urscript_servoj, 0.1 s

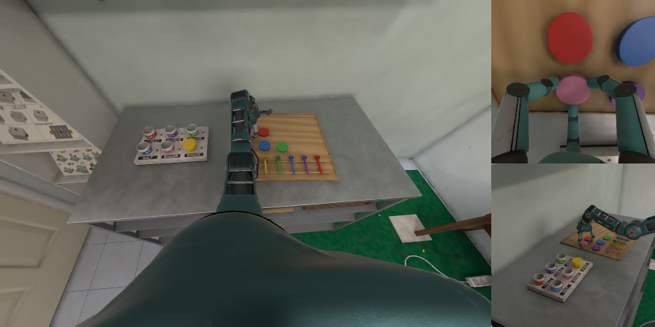R joints 11 51 57 -19 -73 -152, 670 -157 24, 0 -1 -100, -76 65 -1, 50, tips 0 -34 152, 29 17 152, -29 17 152. Torso joints 575. Base. Camera 98 -15 639, 53 -11 -84, -21 -98 0
servoj([0.1994, 0.8918, 1.0012, -0.3392, -1.2734, -2.6457])
rq_move(168)
set_thumb([0.000, -0.034, 0.152])
set_index([0.029, 0.017, 0.152])
set_middle([-0.029, 0.017, 0.152])
set_torso([0.575])
set_base([0.000, 0.000, 0.0000])

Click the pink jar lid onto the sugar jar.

servoj([0.1962, 0.8981, 1.0107, -0.3370, -1.2879, -2.6523])
rq_move(194)
set_thumb([0.000, -0.016, 0.146])
set_index([0.006, 0.004, 0.141])
set_middle([-0.006, 0.004, 0.141])
set_base([0.000, 0.000, -0.0001])
